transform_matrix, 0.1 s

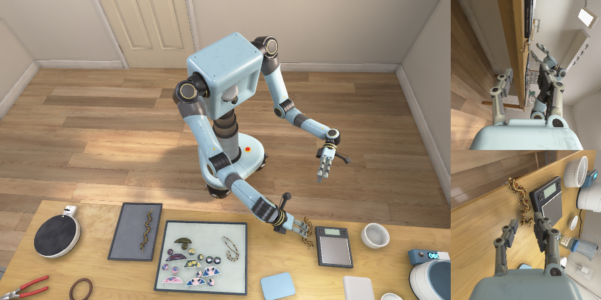R 763 -227 801, 51 44 -74, 69 31 65, 33. L 662 29 780, 44 -89 -10, 5 -9 100, 50. Camera 849 -600 1840, -46 32 -83, 63 77 -6
right matrix: -0.512 0.693 0.507 0.763 0.846 0.306 0.436 -0.227 0.147 0.652 -0.743 0.801; gripper: 0.033
left matrix: 0.897 0.046 0.439 0.662 0.442 -0.088 -0.893 0.029 -0.003 0.995 -0.100 0.780; gripper: 0.050

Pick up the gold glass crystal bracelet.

right matrix: -0.359 0.747 0.559 0.751 0.890 0.093 0.447 -0.227 0.283 0.658 -0.698 0.818; gripper: 0.065
left matrix: 0.897 0.047 0.440 0.662 0.443 -0.088 -0.892 0.029 -0.003 0.995 -0.100 0.779
